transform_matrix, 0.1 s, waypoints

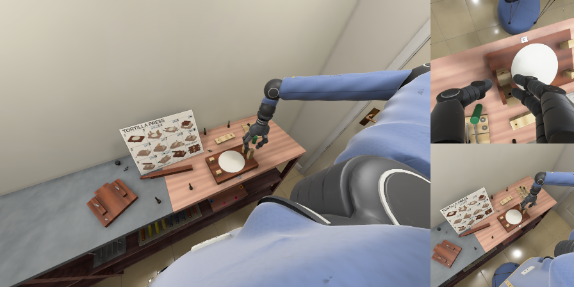R 499 -529 1025, -3 12 -99, 43 90 10, 40, tips 0 -32 176, 15 31 178, -15 30 178. Base. Head -30 49. Camera 122 -49 1704, 57 -32 -75, -50 -87 0
matrix: -0.904 0.427 -0.028 0.499 0.421 0.899 0.119 -0.529 0.076 0.095 -0.993 1.025; gripper: 0.040; thumb: 0.000 -0.032 0.176; index: 0.015 0.031 0.178; middle: -0.015 0.030 0.178
base: 0.000 0.000 0.000
head: -0.520 0.850

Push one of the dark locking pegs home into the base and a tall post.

matrix: -0.926 0.375 0.034 0.522 0.376 0.922 0.092 -0.532 0.003 0.098 -0.995 1.041; gripper: 0.017; thumb: 0.000 -0.020 0.176; index: 0.015 0.019 0.178; middle: -0.015 0.018 0.178
base: 0.000 0.000 0.001
head: -0.512 0.852
